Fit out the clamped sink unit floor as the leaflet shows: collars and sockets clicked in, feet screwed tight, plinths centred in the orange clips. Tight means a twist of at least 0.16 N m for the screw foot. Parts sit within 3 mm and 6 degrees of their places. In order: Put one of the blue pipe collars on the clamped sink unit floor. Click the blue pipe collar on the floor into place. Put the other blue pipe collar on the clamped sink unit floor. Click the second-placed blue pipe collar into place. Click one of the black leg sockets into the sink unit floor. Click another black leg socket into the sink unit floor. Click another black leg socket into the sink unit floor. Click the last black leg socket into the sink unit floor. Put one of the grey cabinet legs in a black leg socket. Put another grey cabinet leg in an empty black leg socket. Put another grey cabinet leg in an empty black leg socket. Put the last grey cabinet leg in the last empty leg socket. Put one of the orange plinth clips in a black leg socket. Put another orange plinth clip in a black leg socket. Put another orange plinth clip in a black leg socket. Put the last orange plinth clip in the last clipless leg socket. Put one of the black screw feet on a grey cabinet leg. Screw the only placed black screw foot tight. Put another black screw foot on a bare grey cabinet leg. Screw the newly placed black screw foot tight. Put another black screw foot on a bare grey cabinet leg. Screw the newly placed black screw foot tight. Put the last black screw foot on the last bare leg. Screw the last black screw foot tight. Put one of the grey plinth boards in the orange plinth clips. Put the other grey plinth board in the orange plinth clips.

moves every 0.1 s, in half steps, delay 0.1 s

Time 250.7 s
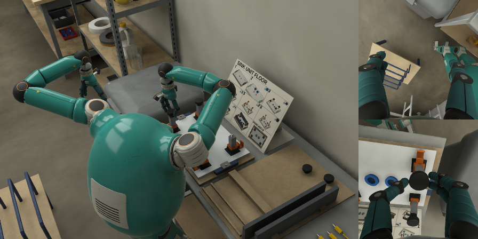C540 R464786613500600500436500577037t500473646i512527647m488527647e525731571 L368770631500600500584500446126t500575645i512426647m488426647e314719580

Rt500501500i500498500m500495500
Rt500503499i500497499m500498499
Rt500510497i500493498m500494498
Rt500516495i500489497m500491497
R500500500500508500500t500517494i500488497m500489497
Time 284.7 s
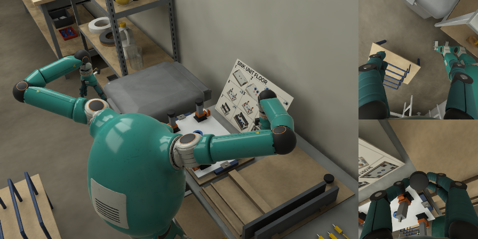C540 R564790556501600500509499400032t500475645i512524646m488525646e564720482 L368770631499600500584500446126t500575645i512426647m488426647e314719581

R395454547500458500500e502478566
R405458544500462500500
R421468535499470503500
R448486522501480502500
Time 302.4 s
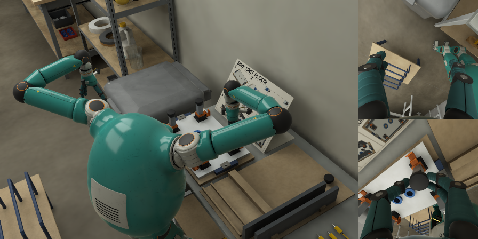C540 R533786569500600500473500404033t500475645i512525646m488525646e565716502 L368770631499600500584500446126t500575645i512426647m488426647e314719580

R502498499500620500500
R500500500500618500500
R500500500501618502500
R502500499501620502500e497492497
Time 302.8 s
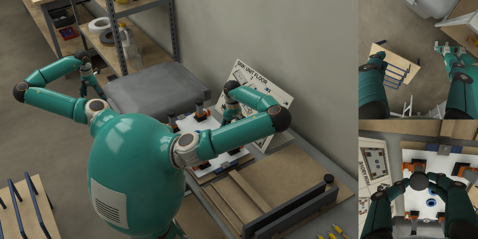C540 R533786569500600500413500450033t500475645i512525646m488525646e565715502 L368770631500600500584500446126t500575645i512426647m488426647e314719580

R501500497500620500500
R499500498498620501500
R499500498499618503500e496492501
R500500500500610500500t500512497i500491498m500490498
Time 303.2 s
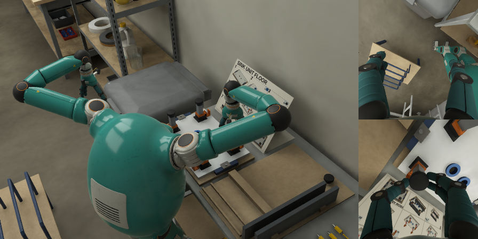C540 R533786568500600500407500537033t500475645i512525646m488525646e564714502 L368770631500600500584500446126t500575645i512426647m488426647e314719580

R500500500500570500500t500504499i500497499m500496499
R500500500500526500500t500499500i500501500m500501500
R500500500t500498500i500502500m500502500
Rt500497500i500503500m500503500
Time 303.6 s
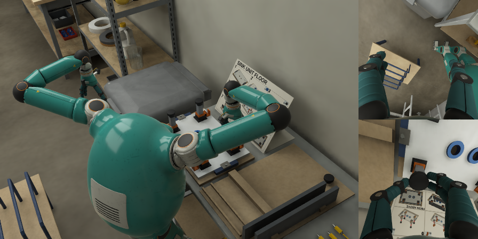C540 R533786568500600500430500572036t500473646i512526647m488527647e564712502 L368770631500600500584500446126t500575645i512426647m488426647e314719581

Rt500496500i500504500m500504500
Rt500495500i500505500m500504500
Rt500497500i500503500
hold
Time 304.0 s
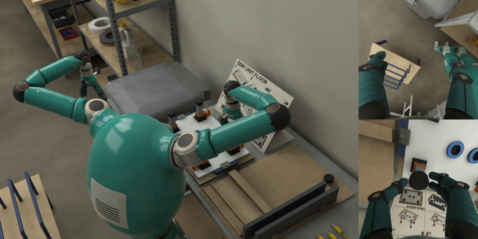C540 R533786568500600500430500572045t500468646i512530647m488530647e564712502 L368770631500600500584500446126t500575645i512426647m488426647e314719581

hold
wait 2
R500500500500450500500
R500500500500402500500
R503500501500384500500e502504499
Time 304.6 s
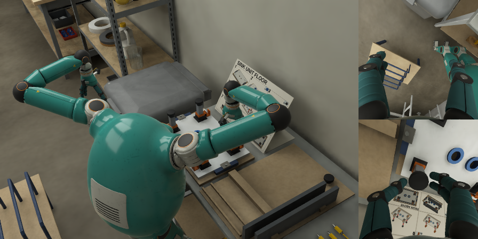C540 R533786568500600500409500542046t500468646i512531647m488531647e564714502 L368770631500600500584500446126t500575645i512426647m488426647e314719580

R501500502500382500500
R501500502501380497500
R500500500501380497500e501504502
R498500501500380500500
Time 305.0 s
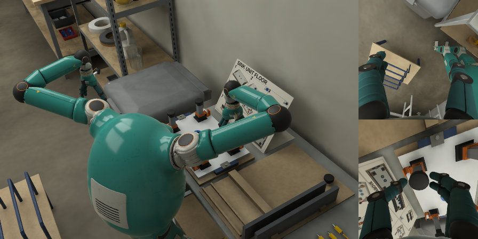C540 R533786569500600500410500456046t500468646i512531647m488531647e565714502 L368770631500600500584500446126t500575645i512426647m488426647e314719580

R499500503500382500500
R499500503499382498500
R498500501501380497500e501504502
R498500501500380500500
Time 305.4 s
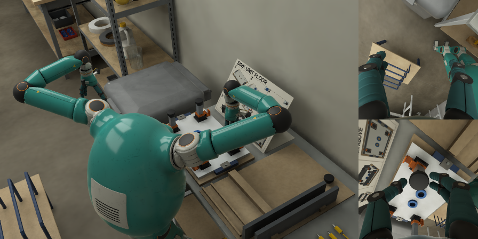C540 R533786569500600500467500406046t500468646i512531647m488531647e565716503 L368770631500600500584500446126t500575645i512426647m488426647e314719580

R500500500500382500500
R499502498500382500500e502506499
R499500498502382499500
R497498499502382499500
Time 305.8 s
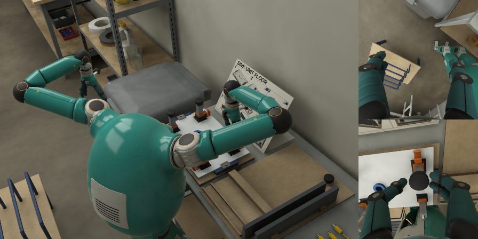C540 R533786569500600500552500415046t500468646i512531647m488531647e565717503 L368770631499600500584500446126t500575645i512426647m488426647e314719581

R497500499499380498500e503506501
R499500498499380498500
R500500500500380500500
R500500500500382500500e501502497
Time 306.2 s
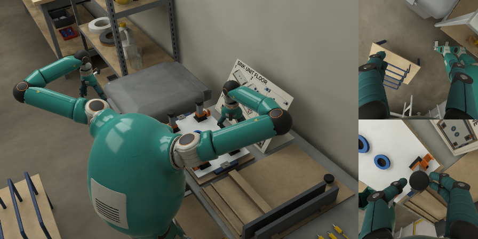C540 R533786569500600500600500499046t500468646i512531647m488531647e566719503 L368770631500600500584500446126t500575645i512426647m488426647e314719580

R499500498502382499500
R499500498502380499500
R501502497499380498500
R502500499499382498500e501502502
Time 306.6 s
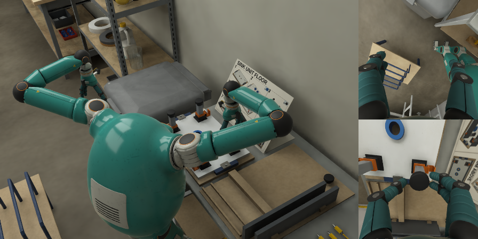C540 R532786568500600500572500570046t500468646i512531647m488531647e566720502 L368770631500600500584500446126t500575645i512426647m488426647e314719581

R502500499500382500500
R502500499500382500500
R502500499500390500500t500505500i500496500m500496500
R500500500500430500500i500495500m500495500
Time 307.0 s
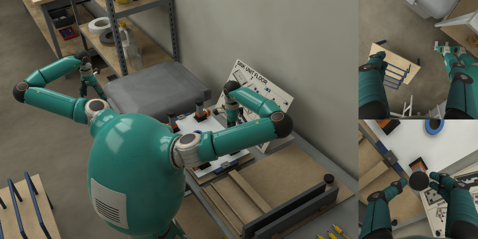C540 R533786568500600500483500599044t500469646i512530647m488531647e567722502 L368770631500600500584500446126t500575645i512426647m488426647e314719580

R500500500500474500500t500506500i500495500m500495500
Rt500506500i500495500m500495500
Rt500501500i500495500m500495500
Rt500504499i500498499m500497499
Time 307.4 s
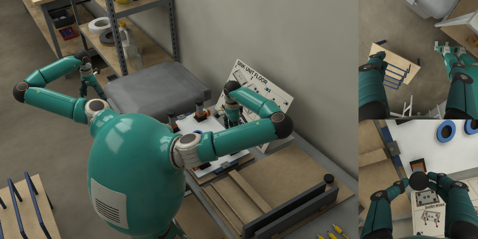C540 R533786568500600500471500596035t500474646i512526647m488527647e567723502 L368770631500600500584500446126t500575645i512426647m488426647e314719580

Rt500510497i500494498m500493498
Rt500516495i500490497m500490497
R500500500500508500500t500516494i500489497m500489497e498494501
R500500500500550500500t500516495i500488497m500487497e497490499
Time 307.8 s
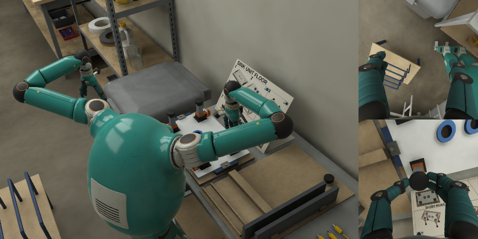C540 R533786568500600500472500596033t500475645i512525646m488526647e567723502 L368770631500600500584500446126t500575645i512426647m488426647e314719580

R500500500500594500500
R498500501500614500500m500487496
R498500501500618500500e497490503
R498500501500620500500
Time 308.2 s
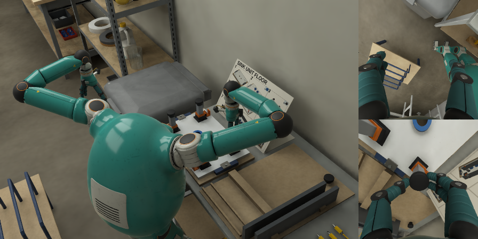C540 R533787568500600500549500587033t500475645i512525646m488526647e566720502 L368770631500600500584500446126t500575645i512426647m488426647e314719580

R500500500501620502500
R501500502499618503500
R501500502499620503500e497490503
R499500503500620500500
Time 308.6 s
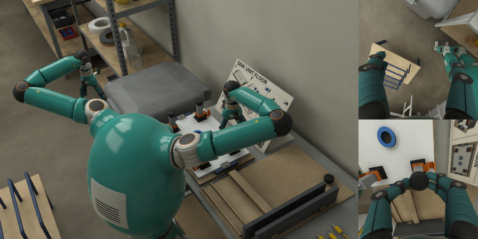C540 R533787569500600500596500527033t500475645i512525646m488525646e566720502 L368770631500600500584500446126t500575645i512426647m488426647e314719580

R498500501500618500500
R500500500501618502500
R501500502501620502500e497490499
R501500502501620502500
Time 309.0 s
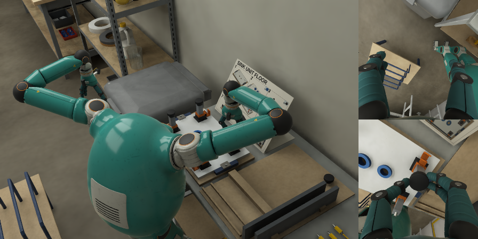C540 R533787569500600500582500442033t500475645i512525646m488525646e566719502 L368770631500600500584500446126t500575645i512426647m488426647e314719580

R500500500498620501500
R502500499498620501500
R503500501501618502500e497490497
R502500499501618502500
